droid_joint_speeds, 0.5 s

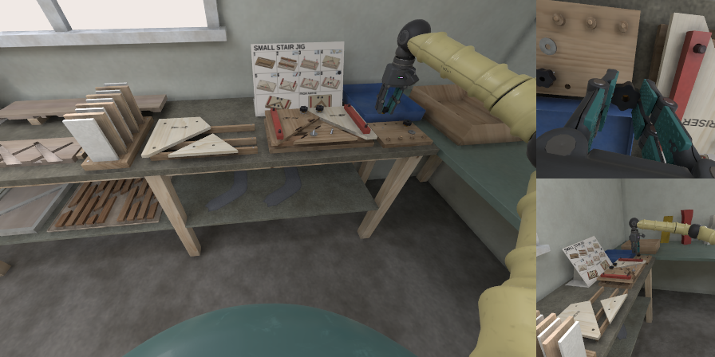R joints 100 49 91 66 93 101 -156, 893 -487 107, -1 0 -100, 13 99 0, 30. Torso joints 404. Base. Head -2 45. Camera 132 -4 493, 71 -3 -71, -4 -100 0

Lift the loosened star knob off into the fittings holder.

[-0.05, -0.03, -0.06, -0.33, -0.03, -0.09, 0.02, 0.82, 0.000, 0.000, 0.000, 0.000, 0.00, 0.00]
